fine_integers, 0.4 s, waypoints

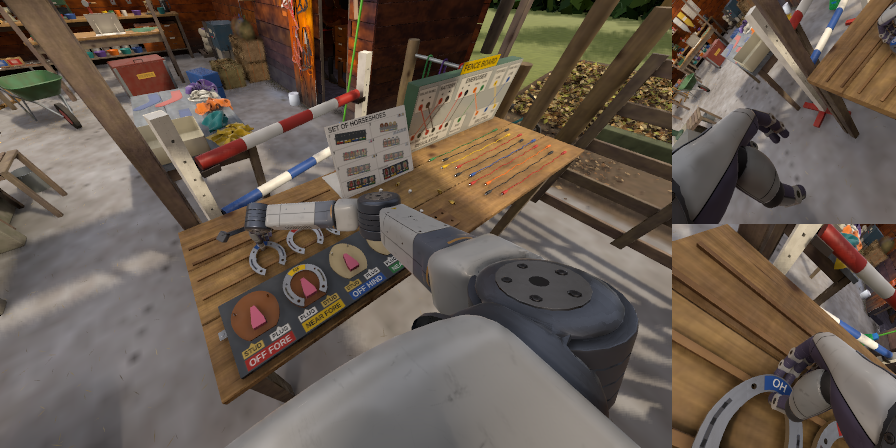R 664 -86 880, -7 0 -100, 100 0 -7, 17, tips 15 27 125, 21 59 126, 4 58 126, -13 52 122, -28 54 109. L 530 400 1147, 0 0 -100, -94 34 0, 67, tips 15 -6 124, 24 -87 126, 6 -88 125, -10 -41 66, -22 -39 60. Base. Camera 115 -44 1523, 55 -37 -75, -55 -83 0
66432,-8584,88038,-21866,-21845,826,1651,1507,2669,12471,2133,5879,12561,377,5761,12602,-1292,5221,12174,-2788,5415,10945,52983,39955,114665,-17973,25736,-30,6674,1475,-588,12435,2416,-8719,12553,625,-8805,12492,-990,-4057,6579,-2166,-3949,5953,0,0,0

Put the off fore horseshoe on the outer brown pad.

64374,-11406,91759,-21872,-21847,800,0,1589,4270,12084,2061,4876,12275,409,5170,12403,-1293,5045,12176,-2777,5238,10948,52998,39956,114665,-17973,25737,-29,6671,1480,-600,12437,2413,-8724,12550,628,-8787,12490,-993,-4062,6562,-2103,-3941,5899,0,-13,2
